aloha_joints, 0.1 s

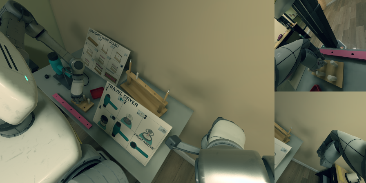R joints 149 127 -104 140 -91 84 -140, 367 -360 481, 23 -10 -97, 97 2 23, 0, tips 23 48 87, 19 51 134, 6 47 80, -10 43 71. L joints 70 83 -117 118 -59 46 63, 297 299 72, 0 0 -100, 71 71 0, 3, tips 17 -39 134, 26 -56 136, 7 -60 135, -11 -43 67. Torso joints 732. Base. Camera 102 -264 861, 52 34 -78, 66 -75 11
[1.216, 1.441, -2.037, 2.063, -1.026, 0.809, 1.100, 0.03, 0.017, -0.039, 0.134, 0.026, -0.056, 0.136, 0.007, -0.060, 0.135, -0.011, -0.043, 0.067, 2.605, 2.209, -1.823, 2.446, -1.583, 1.470, -2.443, 0.00, 0.023, 0.048, 0.087, 0.019, 0.051, 0.134, 0.006, 0.047, 0.080, -0.010, 0.043, 0.071, 0.732, 0.000, 0.000, 0.000]

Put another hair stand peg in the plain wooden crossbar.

[1.257, 1.500, -2.020, 2.110, -1.016, 0.852, 1.118, 0.00, 0.017, -0.049, 0.130, 0.024, -0.050, 0.133, 0.007, -0.053, 0.132, -0.011, -0.043, 0.064, 2.605, 2.209, -1.822, 2.447, -1.582, 1.471, -2.443, 0.00, 0.023, 0.048, 0.087, 0.019, 0.051, 0.135, 0.006, 0.047, 0.080, -0.011, 0.043, 0.072, 0.732, 0.000, 0.000, 0.000]
